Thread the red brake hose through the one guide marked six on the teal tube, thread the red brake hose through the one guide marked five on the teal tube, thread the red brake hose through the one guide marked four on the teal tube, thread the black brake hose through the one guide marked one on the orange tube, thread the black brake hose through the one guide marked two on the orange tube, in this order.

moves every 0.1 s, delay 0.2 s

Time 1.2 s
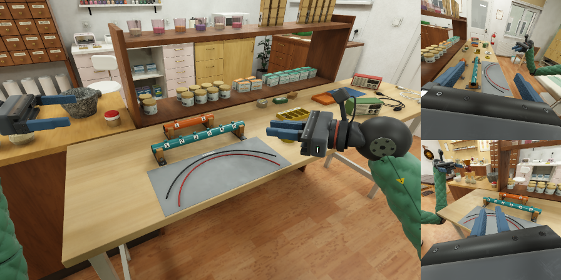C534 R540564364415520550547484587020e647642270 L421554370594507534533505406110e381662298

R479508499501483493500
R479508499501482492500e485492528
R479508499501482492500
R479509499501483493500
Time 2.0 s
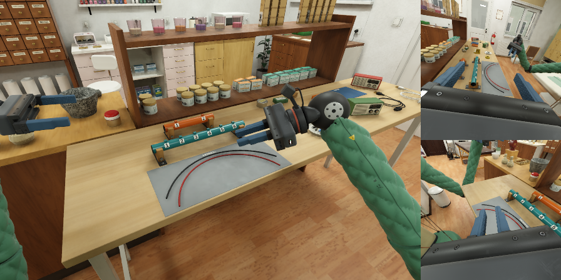C534 R521573364408539503492475597020e638633291 L421554370594507534533505406110e381662297

R482508496502483493500
R483509497502483493500
R483508497501483492500
R483508497501483492500
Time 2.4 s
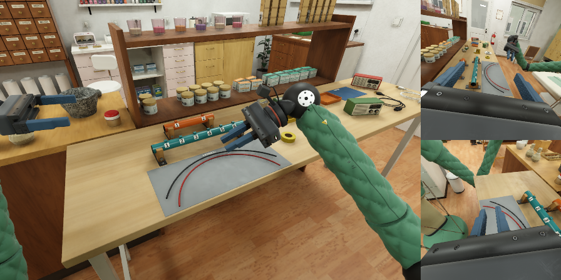C534 R513577363415549480465476590020e631627302 L421554370594507534533505406110e381662297

R483508498502483493500
R483508499502483493500
R483508500502483492500
R483508501502483492500e485467526
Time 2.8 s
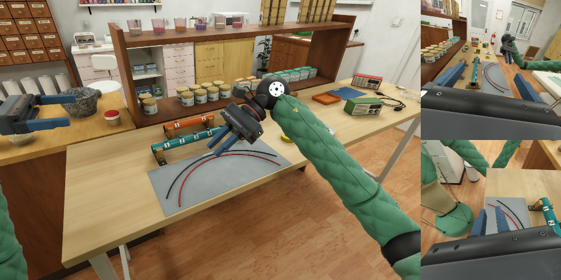C534 R505582363429559461440480577020e623620313 L421553370594507534533505406110e382662297

R483507501502483493500e494453527
R484508501502484493500e492452526
R484511502502484493500e484457525
R483517502501484493500e480461523
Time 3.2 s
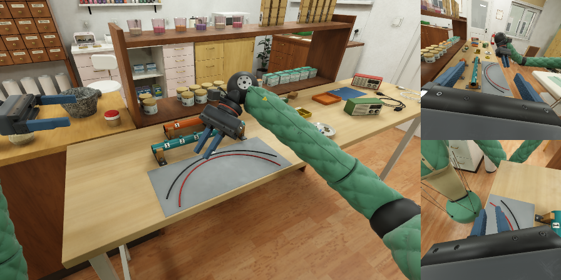C535 R497586363449567446420486558020e617606324 L421554370594507534533505406110e382662297

R482523502501485493500e478462521
R482527503502486494500e476461520
R483527503502487495500e475462518
R486523502502490496500e477470514
